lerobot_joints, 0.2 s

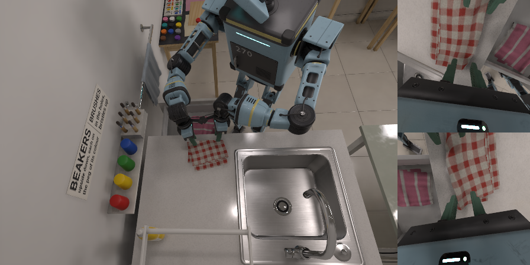R joints 80 10 -59 66 68 -86 -90, 579 -22 971, 6 32 -94, 68 68 28, 32. L joints 96 22 -92 101 63 -86 35, 495 62 974, 33 5 -94, -68 -68 -28, 32. Torso joints 494. Base. Camera 863 366 1975, -29 -35 -89, -60 79 -11
{"right_j1.pos": 79.9, "right_j2.pos": 10.4, "right_j3.pos": -59.3, "right_j4.pos": 65.6, "right_j5.pos": 68.4, "right_j6.pos": -86.1, "right_j7.pos": -90.4, "right_grip.pos": 29, "left_j1.pos": 95.9, "left_j2.pos": 21.8, "left_j3.pos": -92.4, "left_j4.pos": 100.9, "left_j5.pos": 62.7, "left_j6.pos": -85.9, "left_j7.pos": 34.6, "left_grip.pos": 29, "t1.pos": 494.1, "forward.pos": 0.0, "left.pos": 0.0, "turn_left.pos": 0.0}

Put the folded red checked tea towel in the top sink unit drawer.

{"right_j1.pos": 80.2, "right_j2.pos": 9.8, "right_j3.pos": -59.3, "right_j4.pos": 64.5, "right_j5.pos": 68.3, "right_j6.pos": -85.9, "right_j7.pos": -90.8, "right_grip.pos": 29, "left_j1.pos": 95.9, "left_j2.pos": 22.0, "left_j3.pos": -92.4, "left_j4.pos": 100.6, "left_j5.pos": 62.7, "left_j6.pos": -85.7, "left_j7.pos": 34.1, "left_grip.pos": 29, "t1.pos": 494.2, "forward.pos": -1.0, "left.pos": -0.8, "turn_left.pos": 0.0}
